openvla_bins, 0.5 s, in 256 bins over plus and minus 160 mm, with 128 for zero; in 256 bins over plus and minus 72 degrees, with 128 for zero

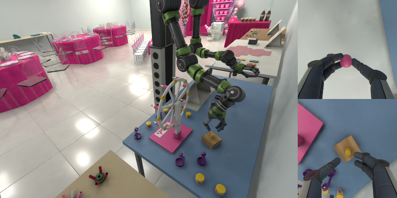R 372 169 814, 9 83 55, 100 -9 -3, 32, tips 0 -25 145, 12 24 147, -12 24 147. L 764 -176 1014, 73 48 -48, 24 48 85, 17, tips 0 16 144, 12 -18 145, -12 -18 146. Base. Camera 740, -9 -83 -55

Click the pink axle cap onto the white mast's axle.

130 146 140 127 128 129 65 128 128 128 128 128 128 128 128 128 128 128 128 128 128 128 4 128 128 128 128 128 128 128 128 128 128 128 128
